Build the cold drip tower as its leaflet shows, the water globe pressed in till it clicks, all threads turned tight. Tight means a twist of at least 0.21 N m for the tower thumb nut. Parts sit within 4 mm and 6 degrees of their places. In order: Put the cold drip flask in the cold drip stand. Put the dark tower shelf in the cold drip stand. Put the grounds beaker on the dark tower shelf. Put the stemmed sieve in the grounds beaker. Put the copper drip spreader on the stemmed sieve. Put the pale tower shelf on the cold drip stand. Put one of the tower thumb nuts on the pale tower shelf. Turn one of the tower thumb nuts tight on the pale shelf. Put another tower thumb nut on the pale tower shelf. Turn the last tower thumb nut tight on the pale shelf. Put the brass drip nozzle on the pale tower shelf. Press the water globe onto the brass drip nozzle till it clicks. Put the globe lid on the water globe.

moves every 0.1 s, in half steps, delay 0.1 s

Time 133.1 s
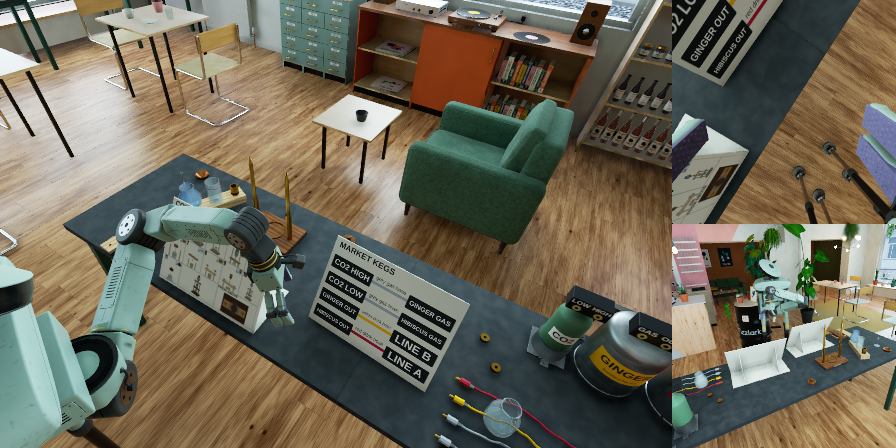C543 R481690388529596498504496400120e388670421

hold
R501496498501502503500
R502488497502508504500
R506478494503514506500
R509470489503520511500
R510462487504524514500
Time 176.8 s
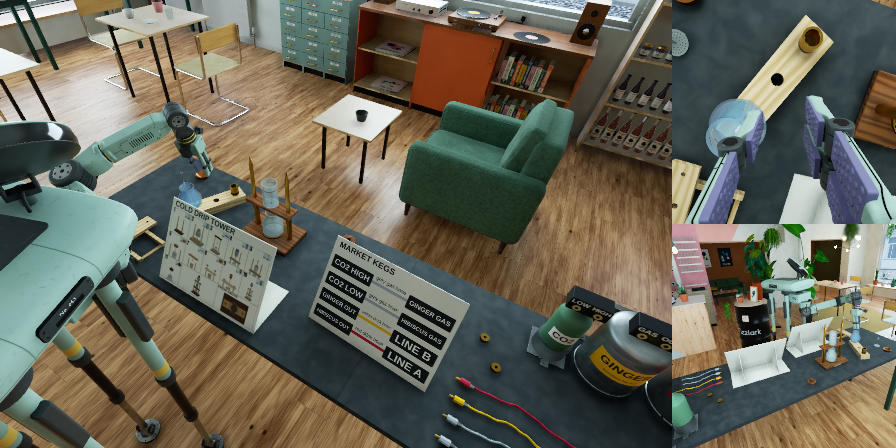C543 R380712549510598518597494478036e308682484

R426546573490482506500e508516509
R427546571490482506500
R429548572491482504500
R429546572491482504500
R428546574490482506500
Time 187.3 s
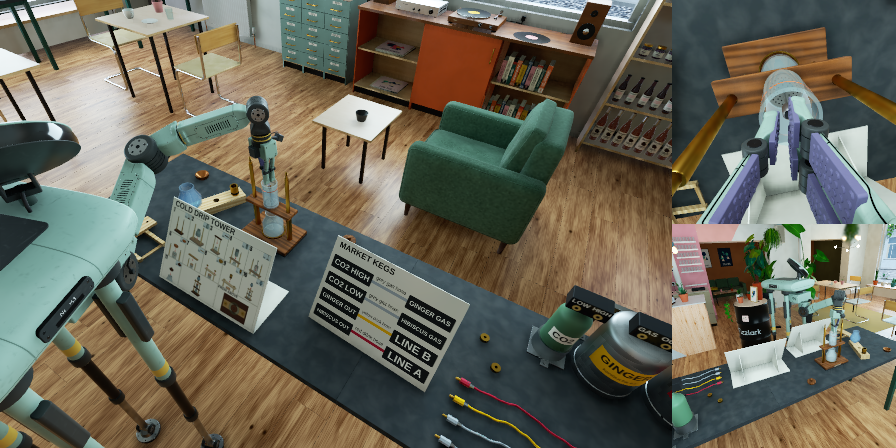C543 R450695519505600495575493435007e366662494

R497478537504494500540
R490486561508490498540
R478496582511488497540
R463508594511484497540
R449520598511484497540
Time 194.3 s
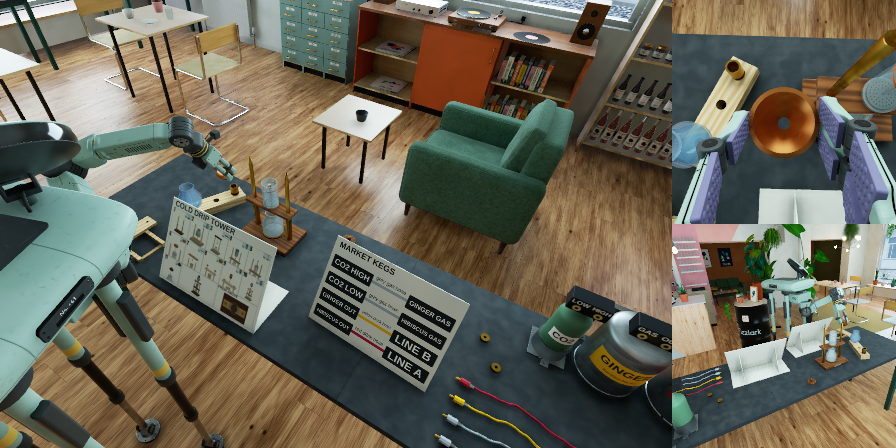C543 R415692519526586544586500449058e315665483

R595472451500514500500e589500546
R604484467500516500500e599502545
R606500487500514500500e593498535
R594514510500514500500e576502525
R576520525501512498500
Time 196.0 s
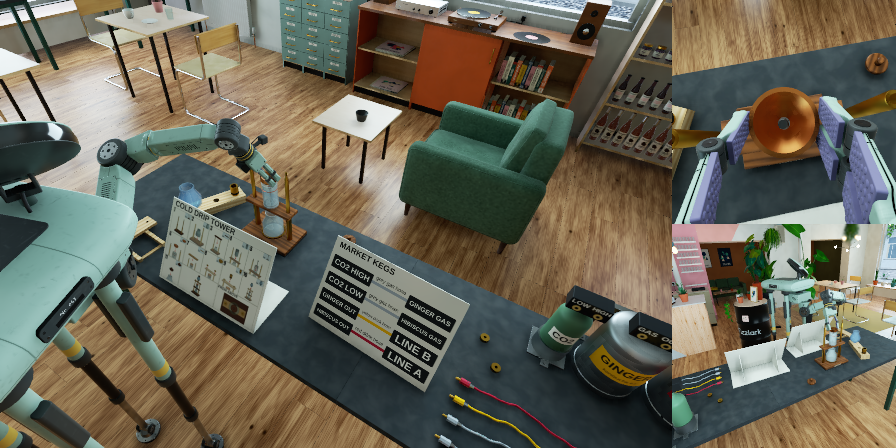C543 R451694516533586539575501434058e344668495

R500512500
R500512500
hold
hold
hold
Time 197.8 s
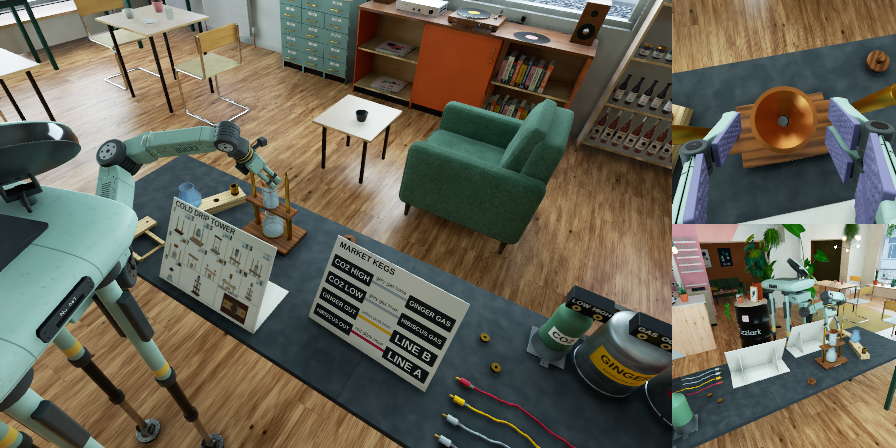C543 R449692515533586539575501434074e342666494

R425476462494498506500
R405492469492498507500
R393510485489496507500e418526483
R393522499489496507500e419536481
R393530510491498508500e418542478
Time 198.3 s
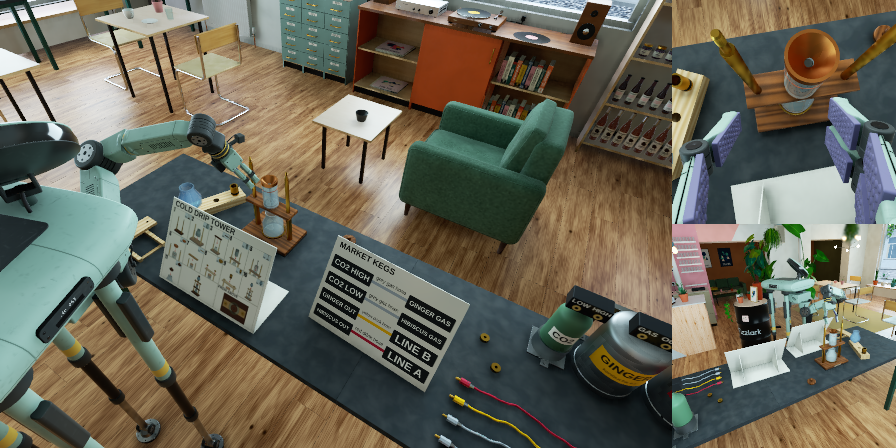C543 R428689508529590534576499436074e324669489

R393536515491498508500
R395540518491498508500
R396544521491496508500
R398544522491496508500
R400544521491498508500e430518446
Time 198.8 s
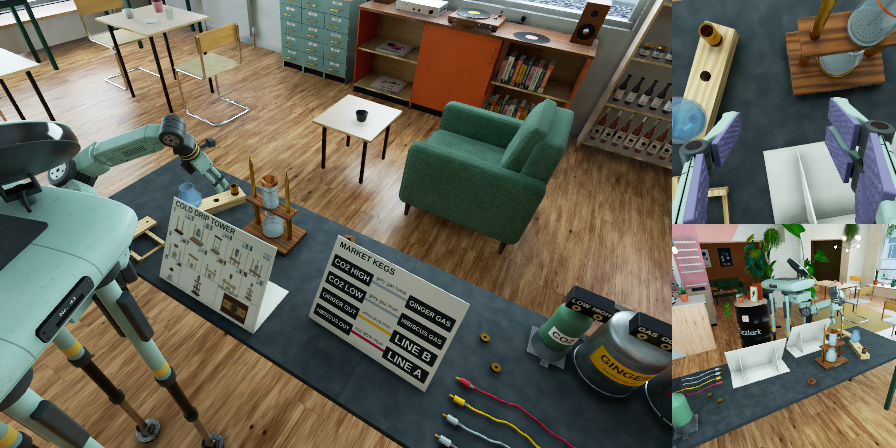C543 R400699512523593527578499437074e304681480

R404548519491498508500e436510443
R400550519491496508500
R403550516492496507500
R404552514492498507500
R404554510491498508500e452508438
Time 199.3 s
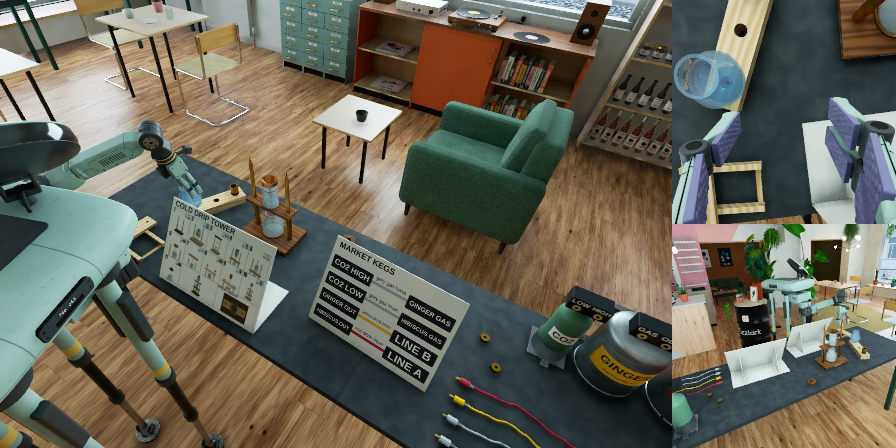C543 R375712516517597520579499439074e288689466

R405554505491496508500e456500436
R405554501491496508500
R404558498492498507500
R406560495492498507500
R410558488492496507500
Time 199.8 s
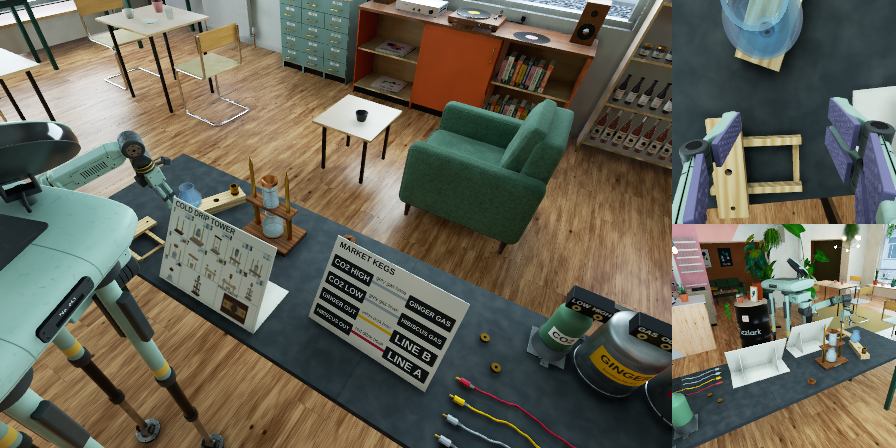C543 R350727517511599512581499441074e278694450

R409558482492496509500
R412558477492498509500
R414558469491498508500e477494432
R417558464492498507500e481488432
R427550463492498507500
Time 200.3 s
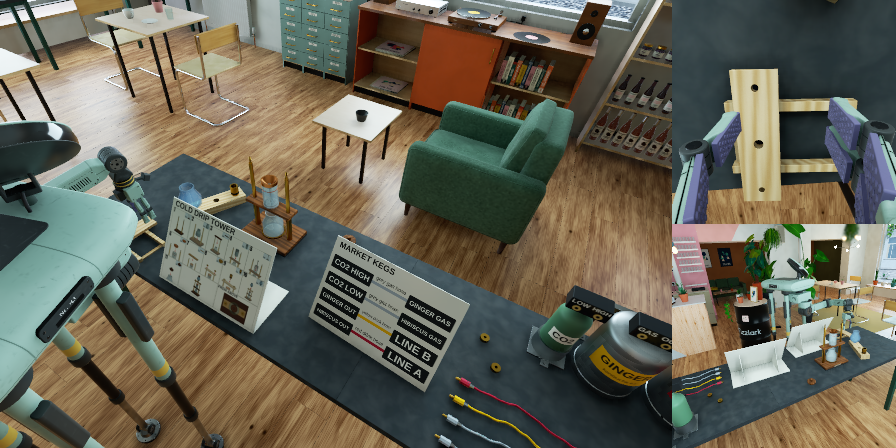C543 R327742510504600504582499443074e272697433

R439544465494498506500
R458532473495498504500
R471522479496498502500
R485510489
hold
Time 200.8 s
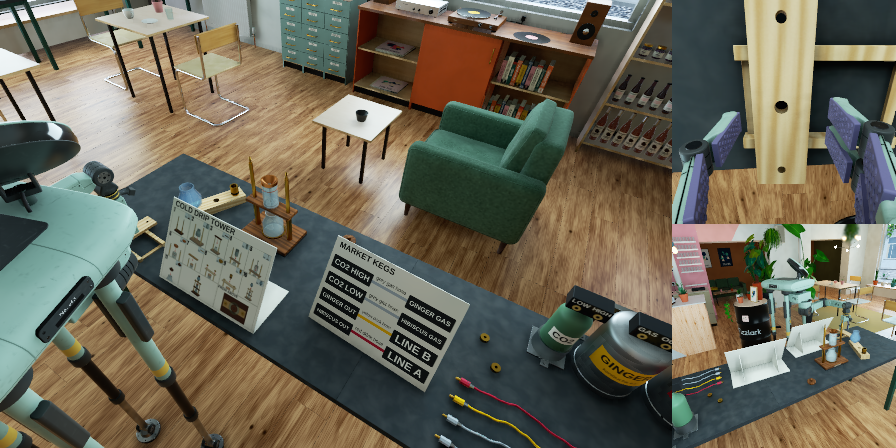C543 R314751503501600500583500444074e270699424

hold
hold
R500514500
R502530501500500500460
R502536501500502500460
R500530500500502500460
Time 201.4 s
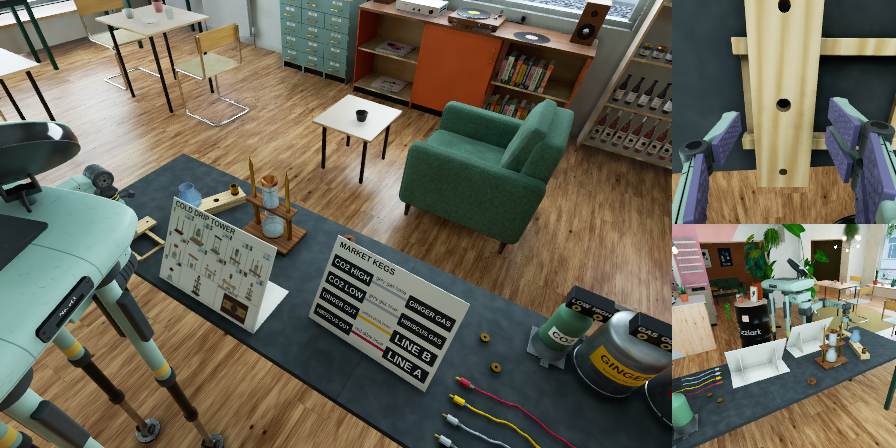C543 R314755503500600500583500444073e270702424

R500516500500500500460
R500504500502500501460
R500500500502500501490
R500502500500500500490
R500502500500500500490
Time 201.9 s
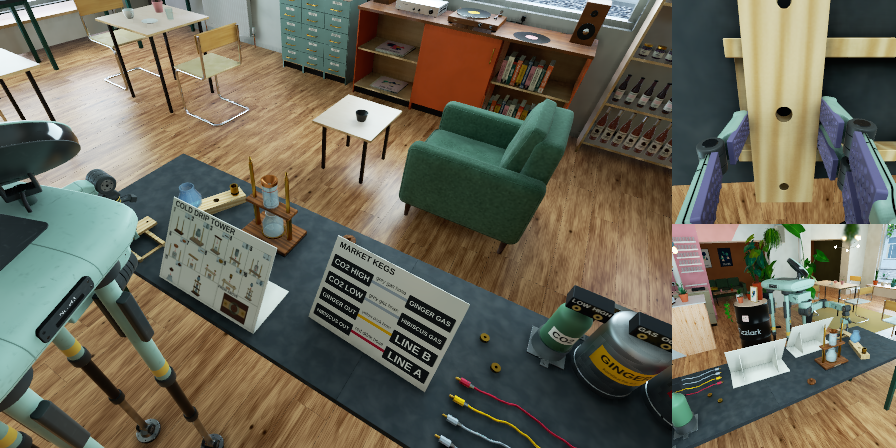C543 R314758503500600500583500444058e270702424

R500502500500500500500
hold
hold
R501484503
R503464506500496500500
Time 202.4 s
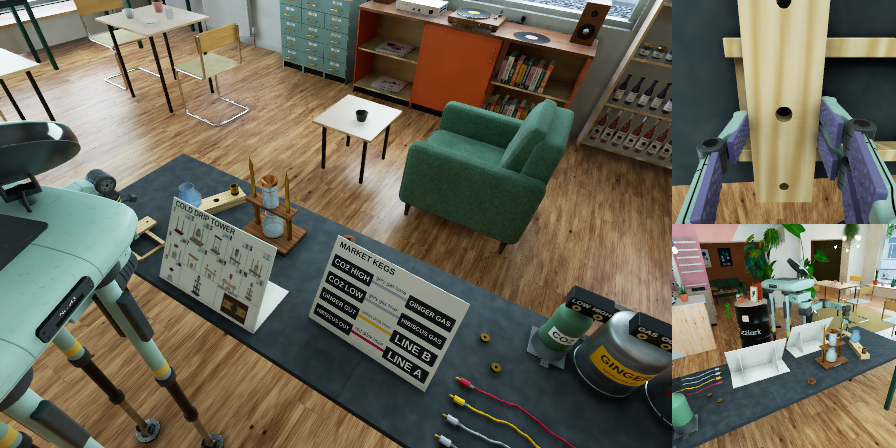C543 R314757503500600500583500444057e270702424

R514442520500488500500
R527428534500480500500
R540416543500474500500
R549410544500472500500
R557410537500470500500e530416561
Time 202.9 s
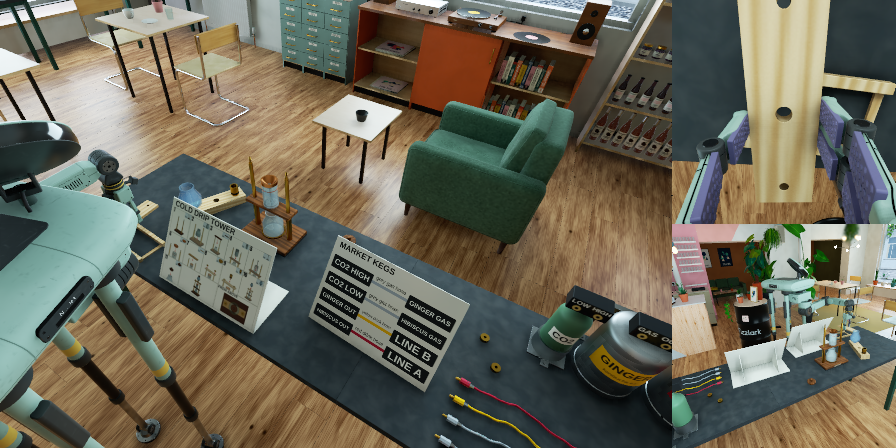C543 R322739511500600500591500459057e273691436

R564410534500470500500e534410554
R569412528500470500500e537422551
R572416523501470498500
R576420520500470500500
R580420518500470500500
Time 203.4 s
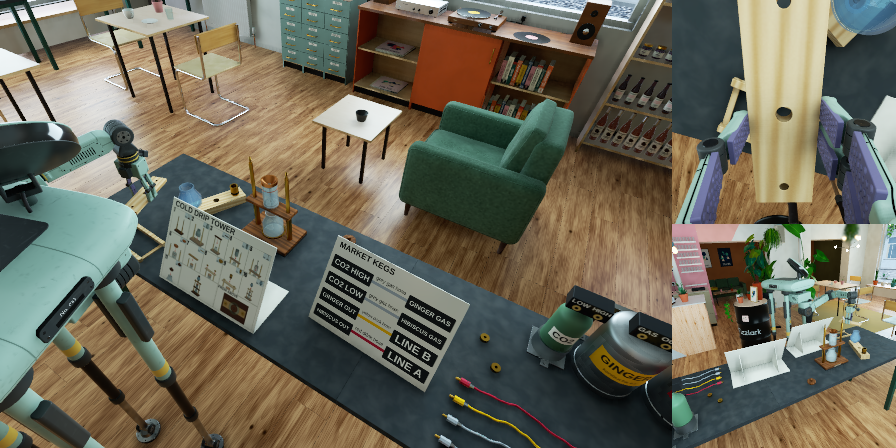C543 R340716519500600500599500486057e283671450

R584424514500470500500e550456554
R585428509503470499500
R589428509502470501500
R589430505500472500500
R595434503500472500500e565460544
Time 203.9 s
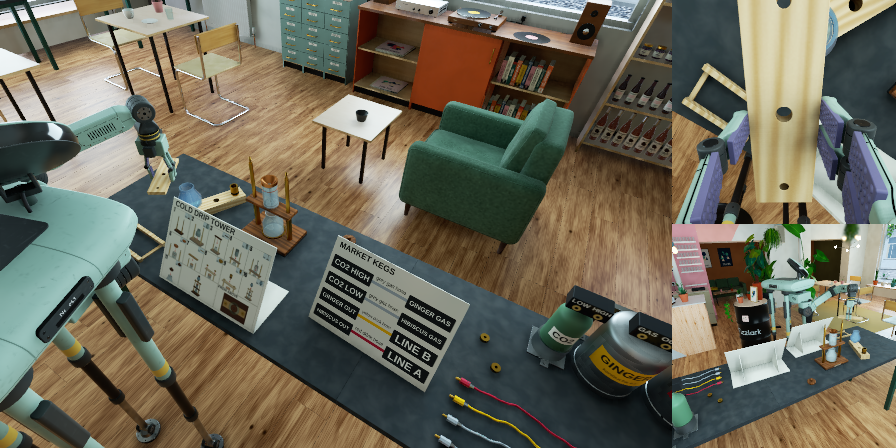C543 R363696522499600500599501513057e298657463

R593440502501470498500e563482552
R598440501501470498500e570484554
R599444499500470500500e574486552
R603448497500470500500e582484549
R604452495500470500500e586480540
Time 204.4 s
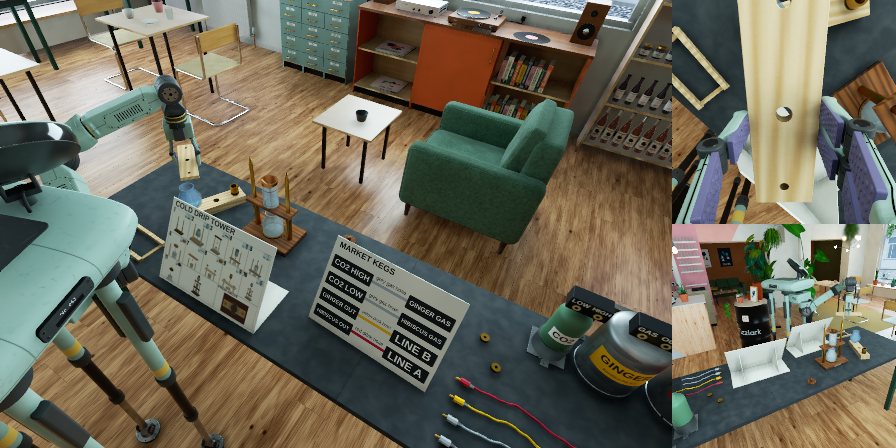C543 R391680522500600500591500542057e317652476

R603456492500472500500e588488539
R606460492501472498500e591486531
R609468491503470499500e596482522
R609472491502470501500e599486520
R612478490500470500500e604496520
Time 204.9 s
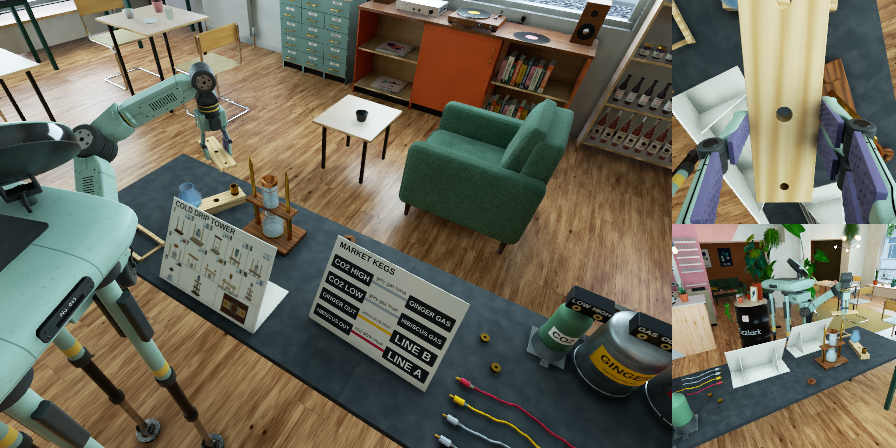C543 R419671520499600500577501564057e342648484

R612486490501470498500e603502517
R613498488501470498500e601504509
R611508487503470499500e600504502
R601518489503474499500
R586522491501478498500
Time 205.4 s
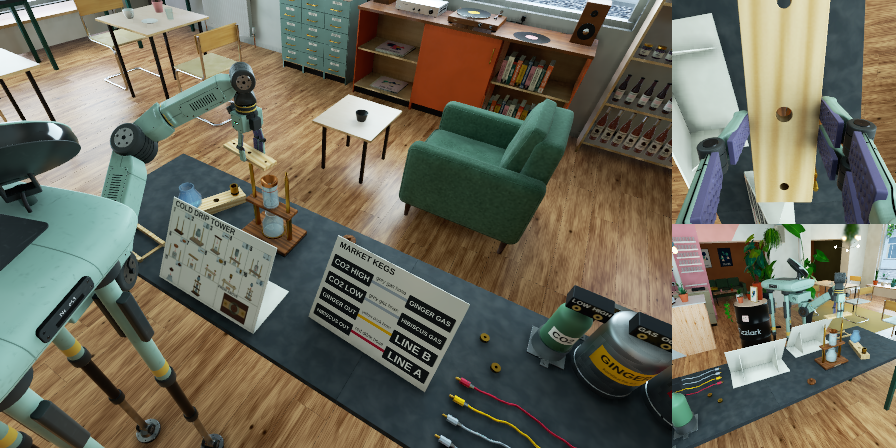C543 R444671517499600500559500581057e369648486

R560520495501484498500
R540516498501488498500
R519510499
hold
hold
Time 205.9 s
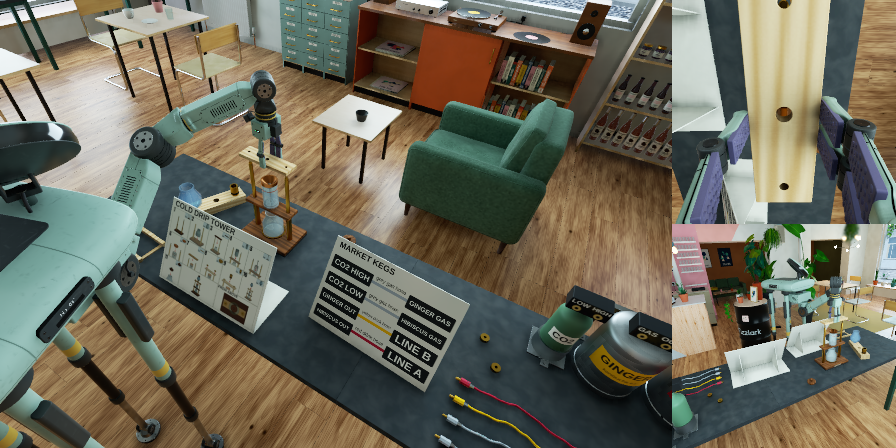C543 R454675516500600500552500586057e377650486

hold
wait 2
R500506500
R501514498
R500516500
R500514500501500498500
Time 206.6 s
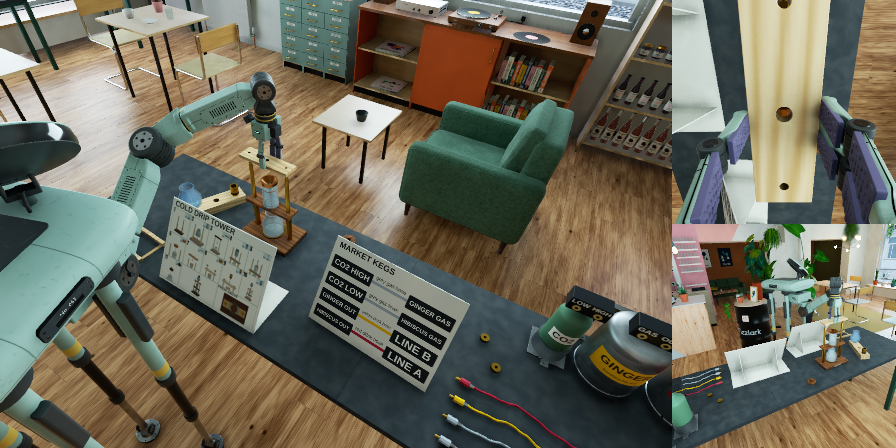C543 R454677516500600500552500586057e376651487

R500514500
R500516500
R500518500
R500518500
R500516500
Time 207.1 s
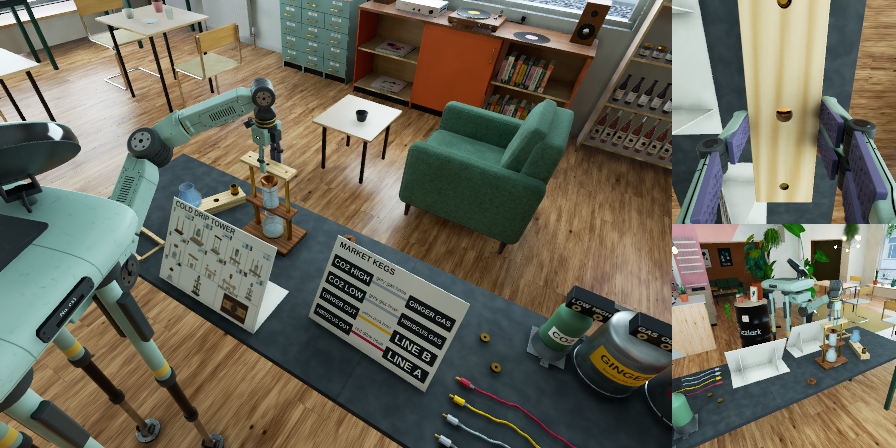C543 R454681516501600501552499586057e374652488

R500514500
hold
hold
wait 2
R500502500500500500515
hold
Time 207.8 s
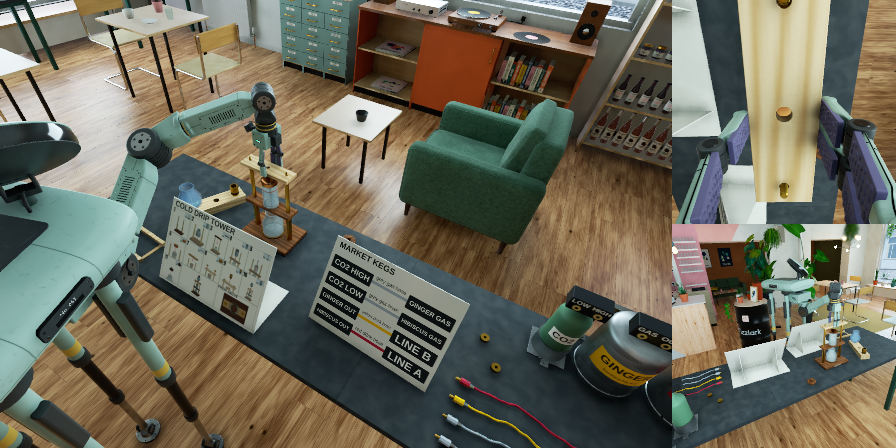C543 R454683516501600501552499586057e373653489

hold
hold
hold
hold
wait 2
R500482500
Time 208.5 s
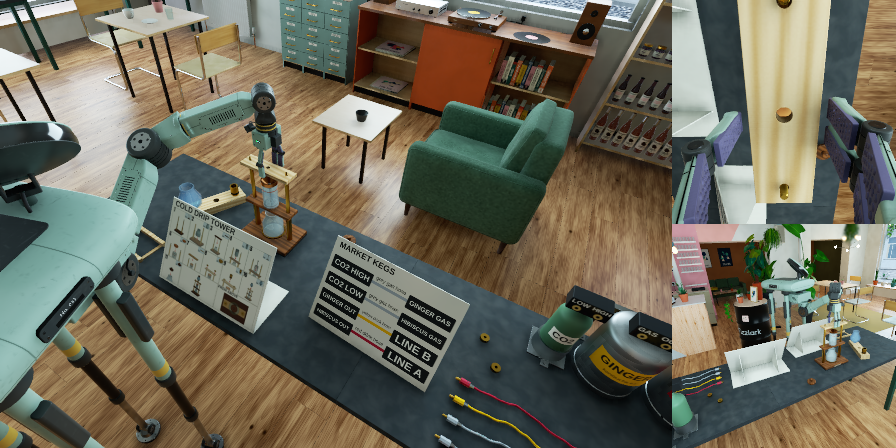C543 R454684516501600501552499586072e373653489

R500468500
R501462498
R500468500
R500480500
hold
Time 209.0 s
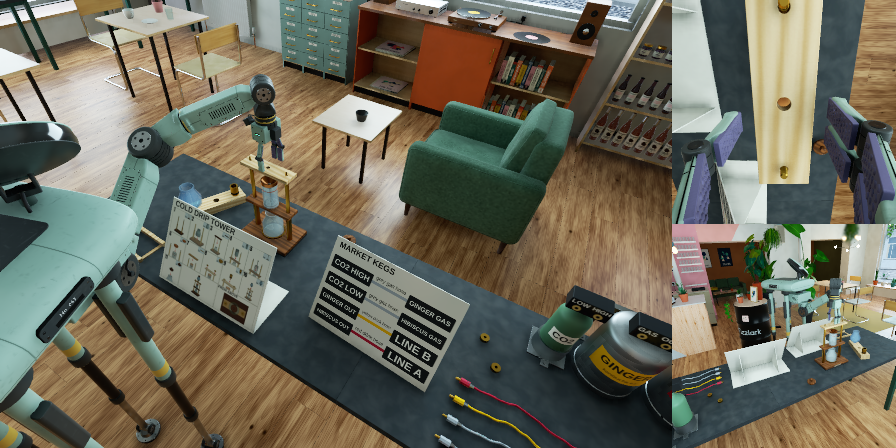C543 R454676516501600501552499586072e376650486

hold
hold
B500499500
B499497499
B497495499
B496492498
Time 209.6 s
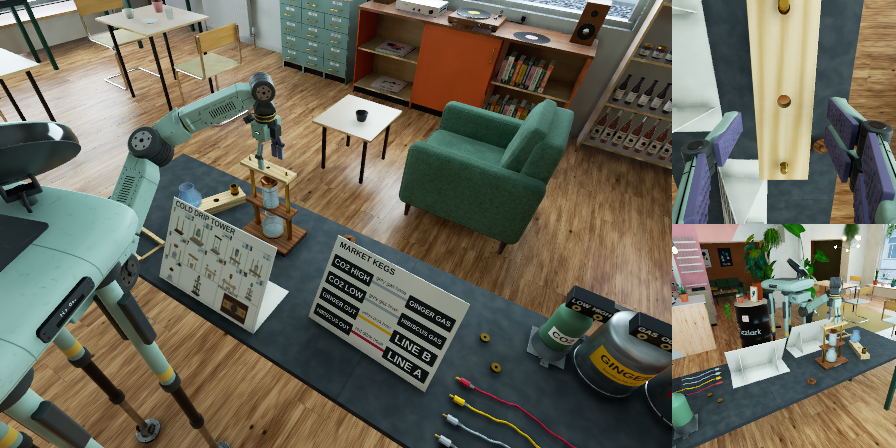C543 R455676516501600501552499585072e377650486

B494490497
B493487496
B492484495
B491481495
B489479494
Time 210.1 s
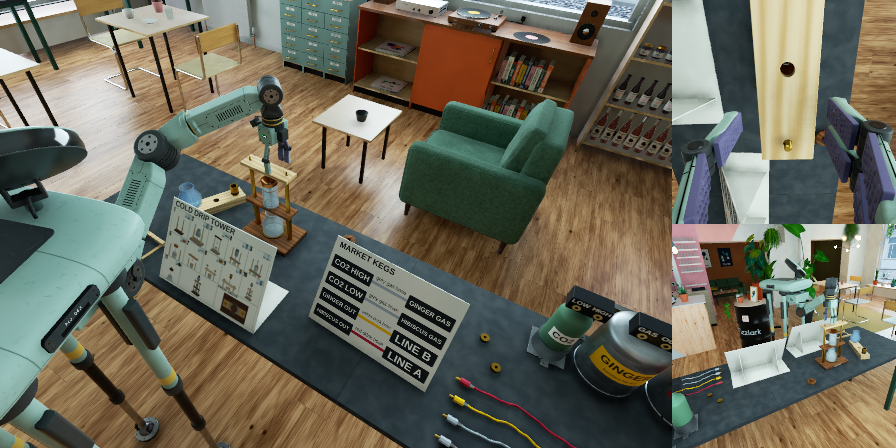C543 R463676510501600501553499585072e385650480

B488477494
B486474493
B485472492
B484469491
B483467491
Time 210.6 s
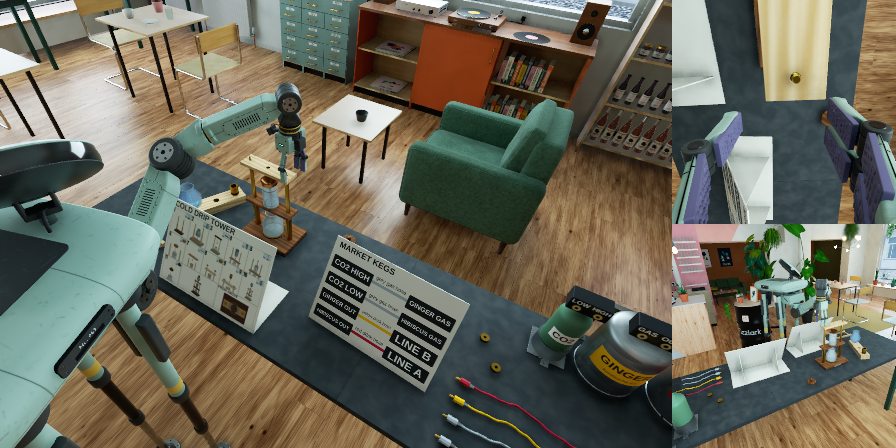C543 R478676498501600501555499583072e400650469

B482465491
B481464490
B480463489
B480461489
B479459489
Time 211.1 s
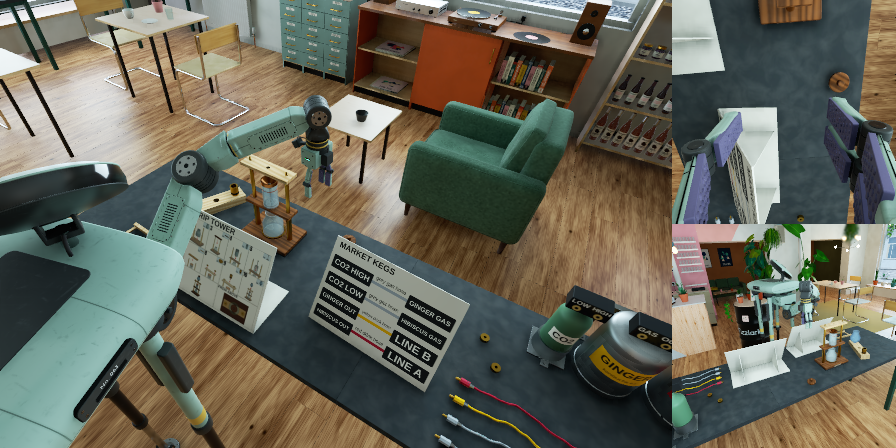C543 R499676480501600501558499581072e421650454

B478457488
B477456487
B477456488
B476455488
B475453487
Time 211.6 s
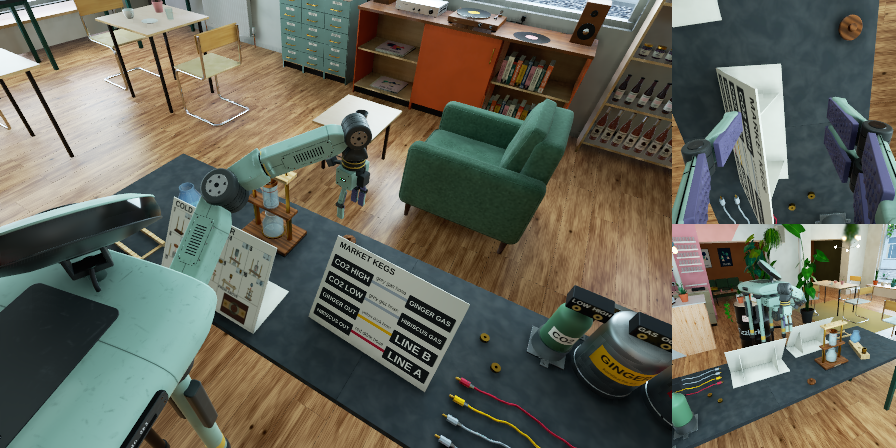C543 R524676458501600501562499579072e446650435

B475453486
B476453487
B475453487
B475452487
B474452486
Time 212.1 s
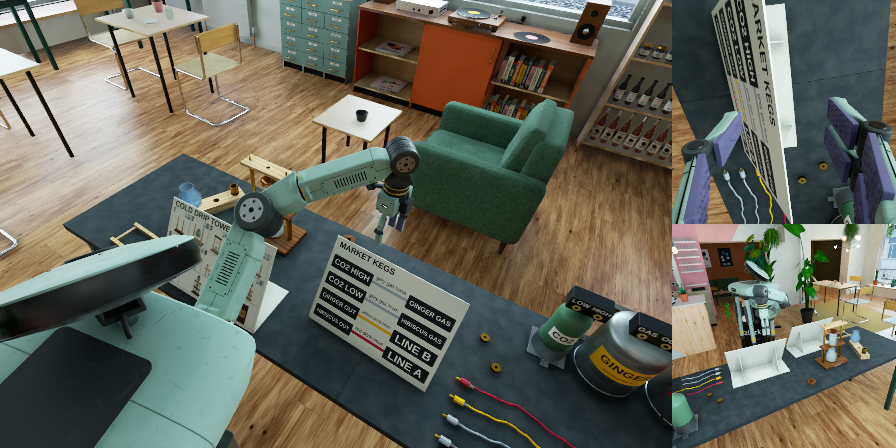C543 R551676432501600500565499576072e471650413

B475452487
B475452487
B476453487
B475454487
B476454487
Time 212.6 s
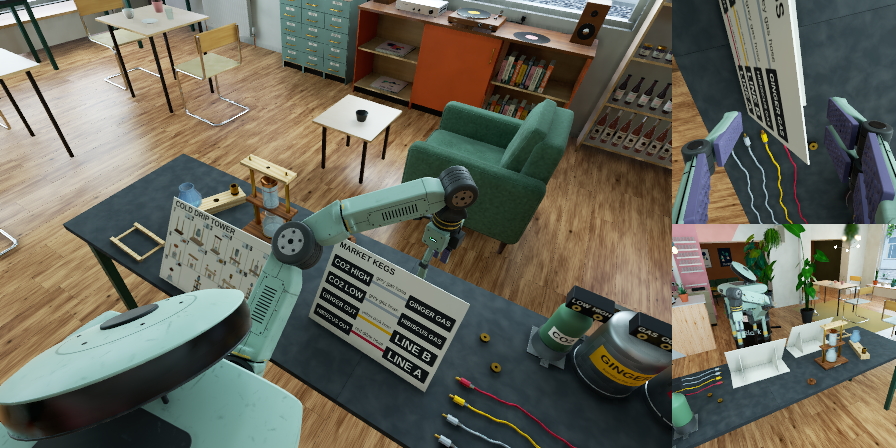C543 R576676404501600500569499572072e495650389

B477456487
B478457488
B477458488
B478459489
B479460489
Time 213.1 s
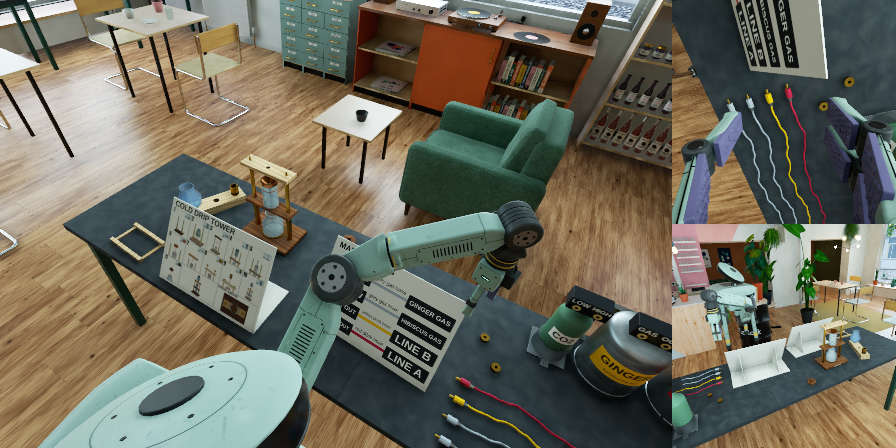C543 R598676378501600500572499569072e516650367

B481462490
B481464490
B482466490
B483468491
B485470492
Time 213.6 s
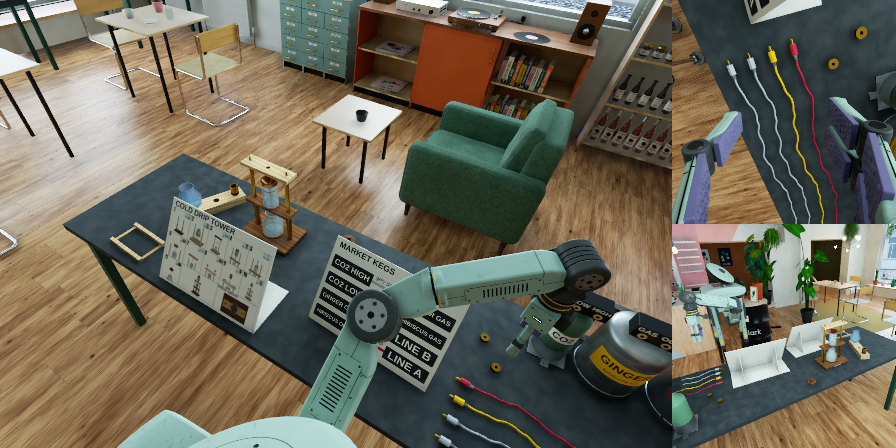C543 R615676356501600500575499567072e533650348

B486473492
B487476493
B488477494
B490479495
B491482495
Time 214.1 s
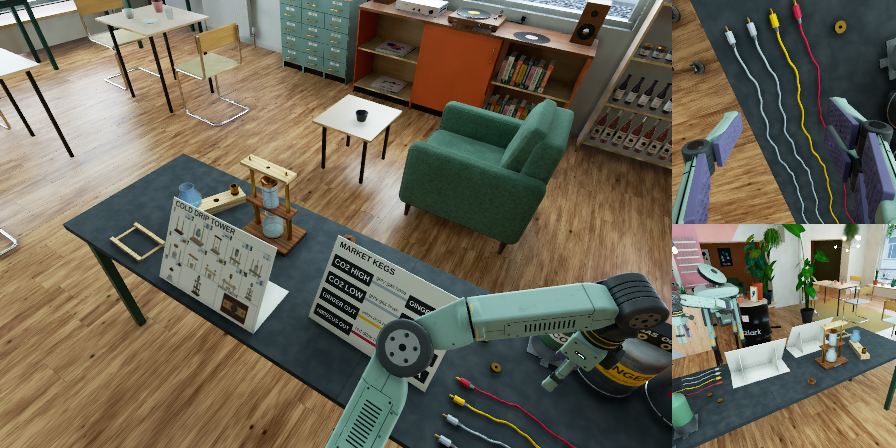C543 R626676340501600500576499565072e543650335

B492485495
B493488496
B495490497
B497492498
B498495499
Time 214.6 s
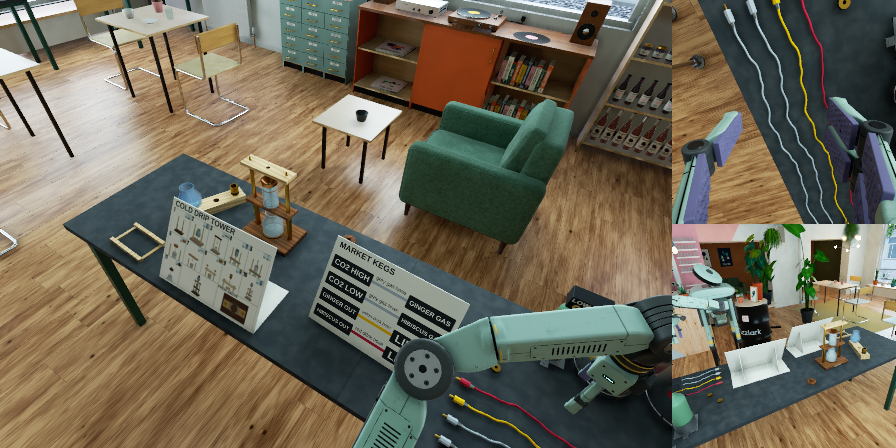C543 R632676331501600500577499564072e549650328

hold
hold
hold
hold
hold
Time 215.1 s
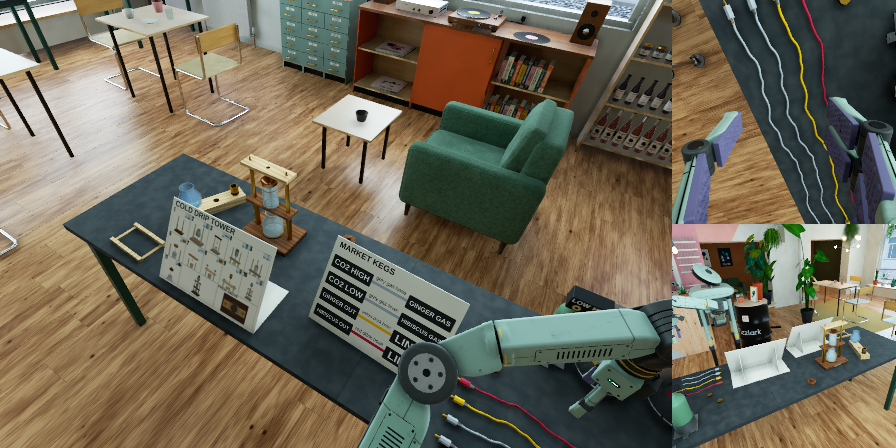C543 R633676330501600500577499564072e549650328

hold
R501514510500498500500
R501530522500496500478
R503550539500492500500
R503564550500488500500
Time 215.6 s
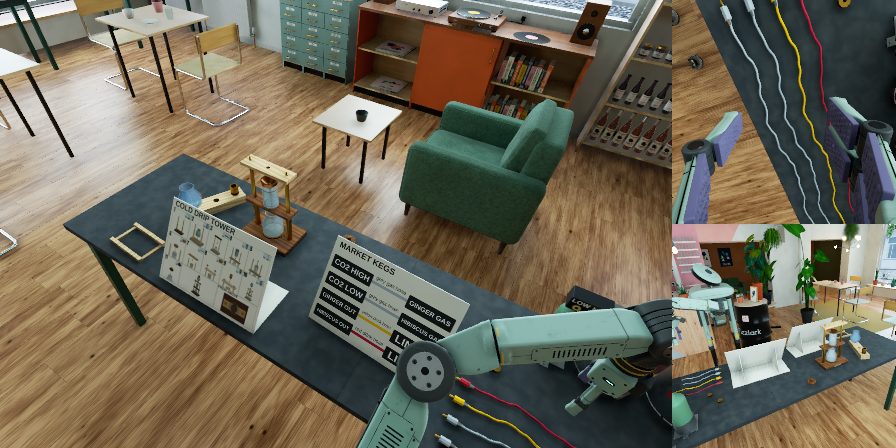C543 R633682335501600500575499566068e548653330

R506576559500486500500
R504586565500486500500
R504588565500486500500
R504590569500486500500
R504588569500486500500
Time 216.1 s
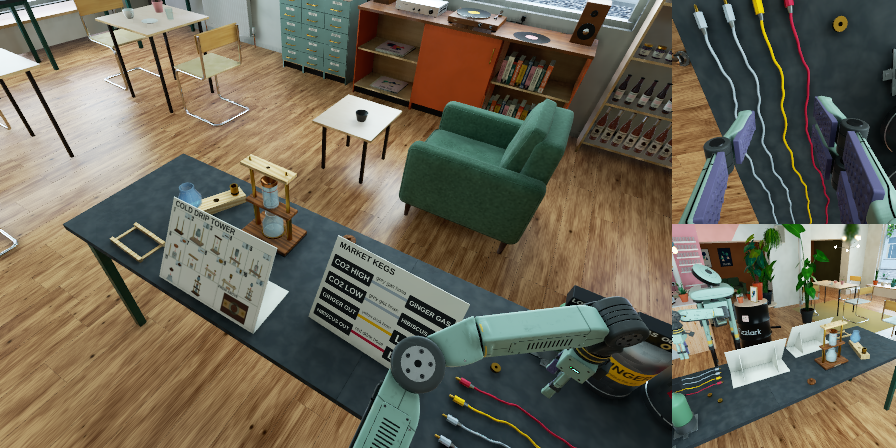C543 R634703351500600500566500575050e547663337

R503588566500486500500
R504590565500484500500
R504590565500484500500
R503590564501486498500
R503590564503486499500
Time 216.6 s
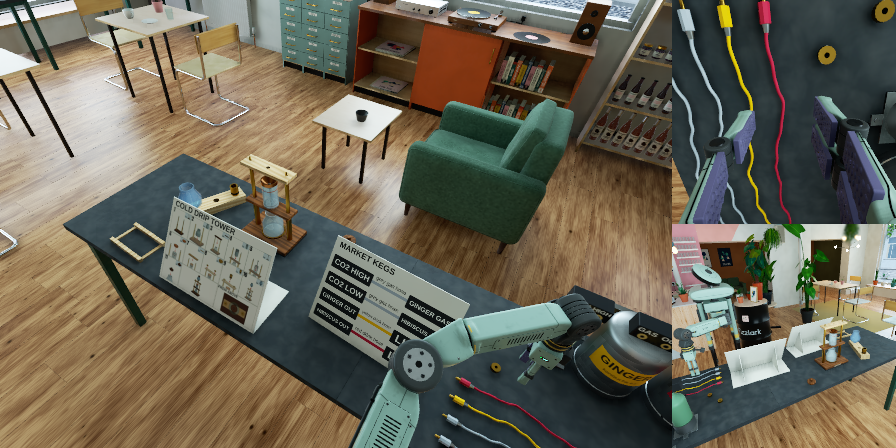C543 R635727368500600499556501583050e550675341

R502590561502486501500
R503590559502486501500
R503584550501486498500
R503572543501488498500
R504552530501492498500
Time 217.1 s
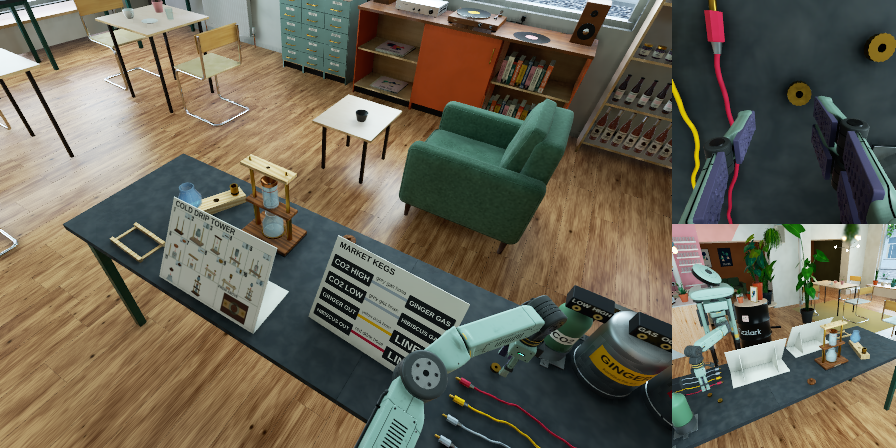C543 R636749382500600499545501589050e555688341

R501536519502494501500
R501518510
hold
hold
hold
hold
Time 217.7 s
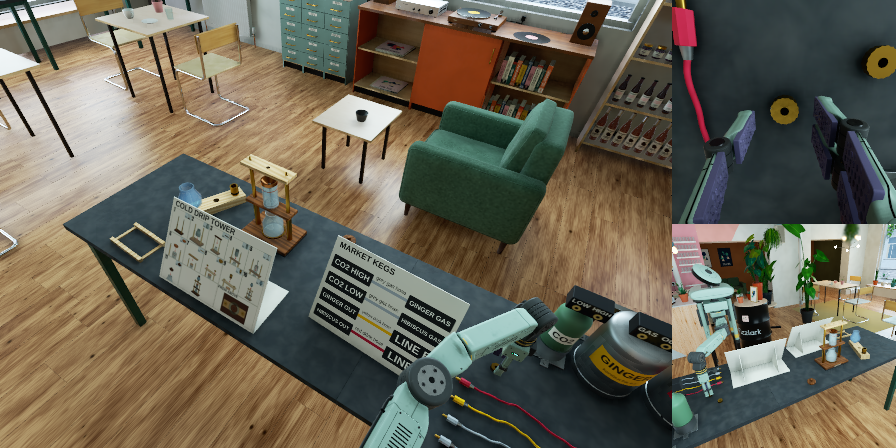C543 R636754385499600500543500590050e558691340

hold
hold
R498498499
hold
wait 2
R502512501
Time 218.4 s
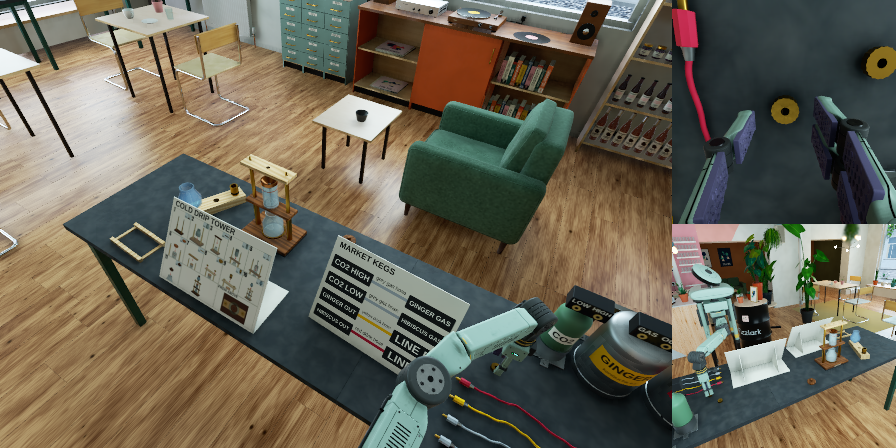C543 R636753385499600500543500590050e557691340

R501522503
R501530503
R500532500501500498460
R501530498501500498460
R500520500500500500460
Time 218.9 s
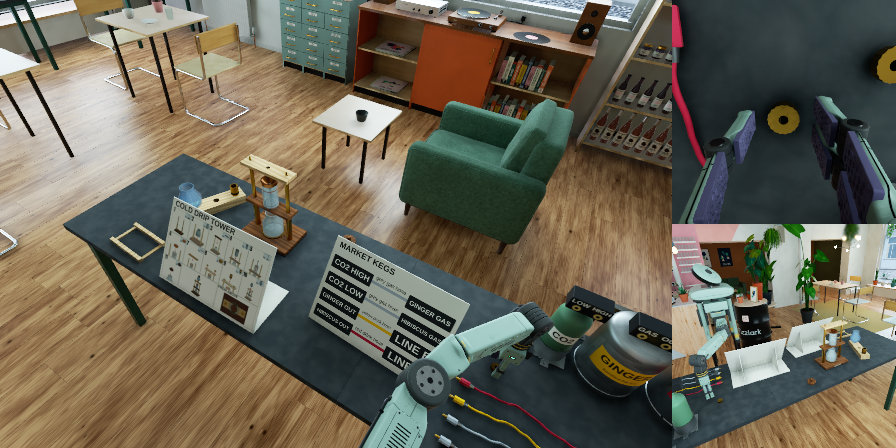C543 R636760385500600500543500590050e557694340

R500508500
hold
R499500502500500500460
R499500502500500500460
hold
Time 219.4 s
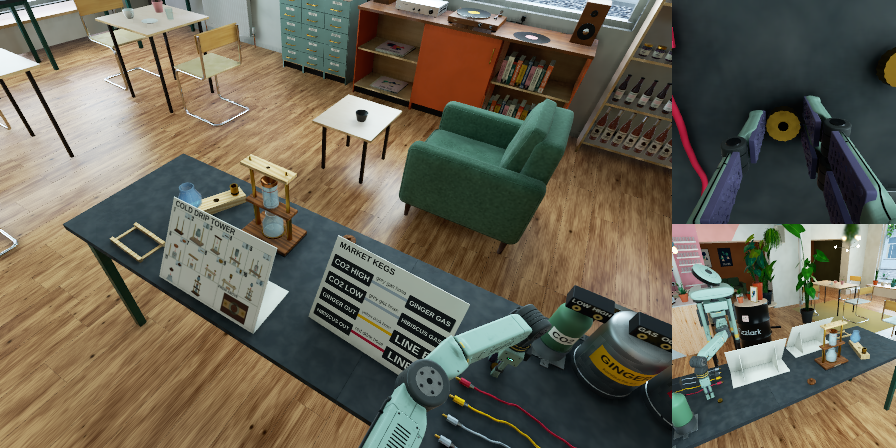C543 R636761385500600500543500590026e557695340

hold
hold
R499484497
R498464496
R488440489500496500500
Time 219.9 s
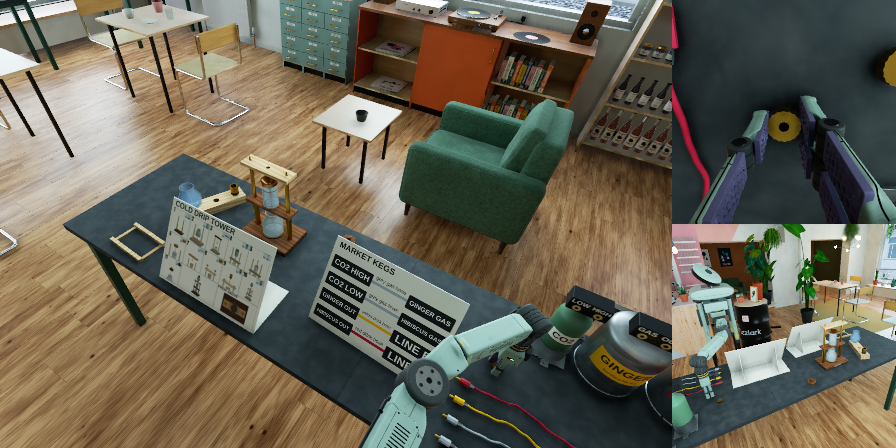C543 R635758385500600500543500590025e557693341

R480426479498494499500
R469412473498492499500
R460404470500490500500
R453402469499490502500
R450404471497492501500
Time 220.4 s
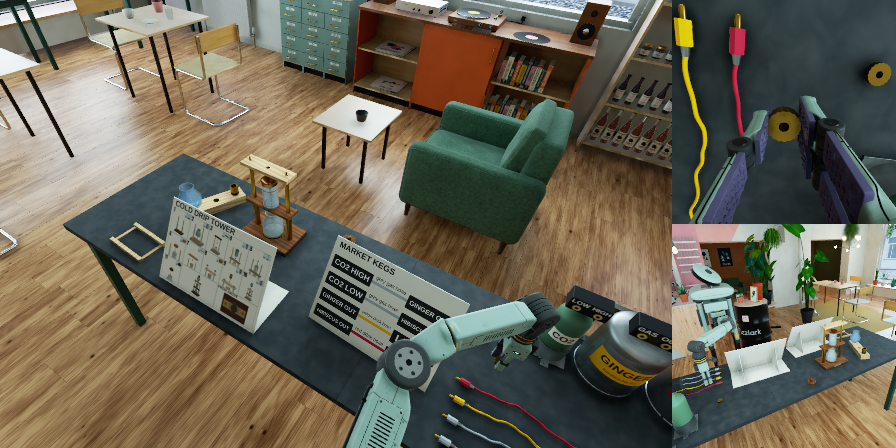C543 R627736378500600501536499593025e543679345

R444404477497492501500
R439408481499490502500
R435408488499490502500
R432410494497492501500
R430412502497492501500
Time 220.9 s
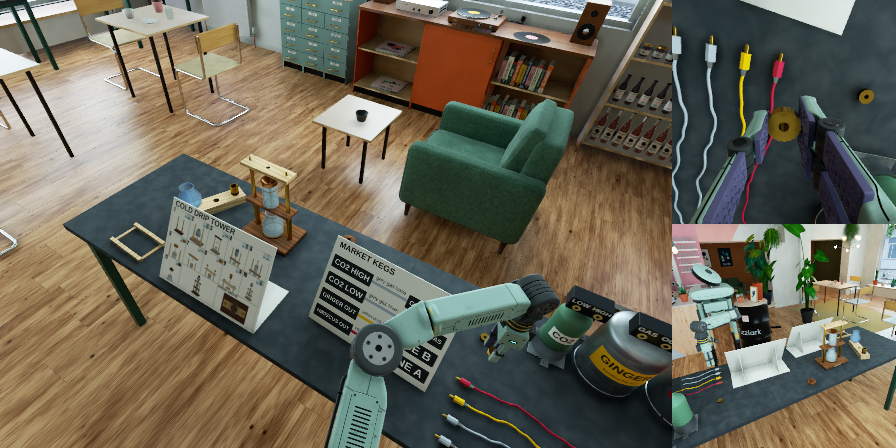C543 R611712374500600501529499596025e526665345

R429416508499490502500
R426418513499490502500e448468491
R421418517499490502500
R422424524497492501500
R420426531499490502500
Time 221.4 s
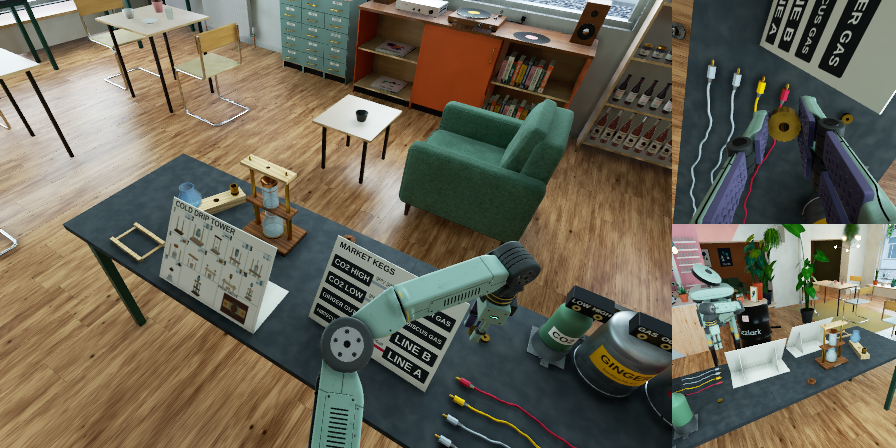C543 R592691377500600500521500598025e513655342

R420430535500490500500
R423434539500492500500
R428442537500492500500
R440454533499494502500
R455468527501494503500
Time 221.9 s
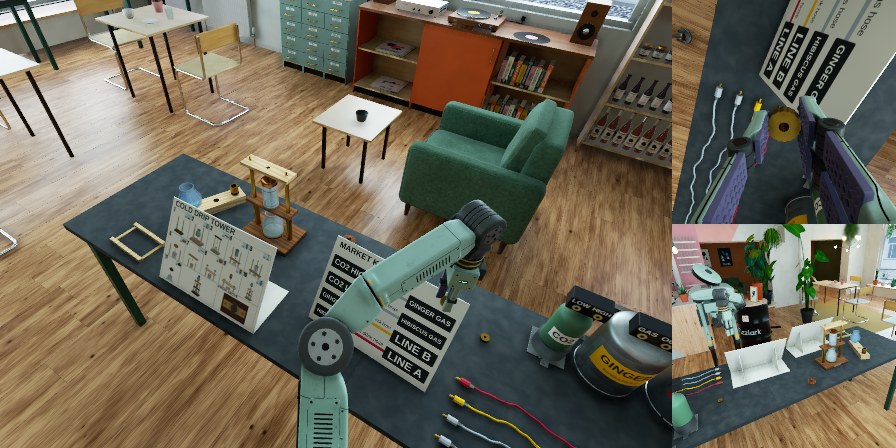C543 R573675386500600499513500599025e505650338

R471480518
R486490508
R496496502500500500500
hold
hold
hold
